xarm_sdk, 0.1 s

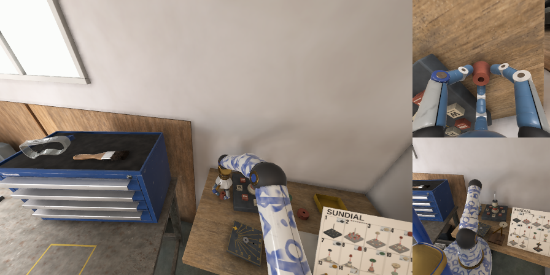R 590 201 28, 0 -1 -100, 81 58 0, 38, tips 0 -26 147, 24 14 147, -24 14 147. Base. Camera 27 172 772, 82 19 -53, 23 -97 0
arm.set_servo_cartesian([589.6, 200.9, 28.4, -179.7, 0.7, 125.6])
arm.set_gripper_position(227)
arm.move_thumb(0.0, -25.7, 147.2)
arm.move_index(24.2, 13.9, 146.7)
arm.move_middle(-23.7, 13.6, 146.9)
base.move(0.0, 0.0, 0.0)

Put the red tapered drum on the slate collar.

arm.set_servo_cartesian([589.5, 201.0, 28.5, -179.7, 0.7, 125.6])
arm.set_gripper_position(93)
arm.move_thumb(0.0, -19.7, 147.2)
arm.move_index(13.2, 7.9, 146.7)
arm.move_middle(-12.7, 7.6, 146.9)
base.move(0.1, 0.1, 0.0)
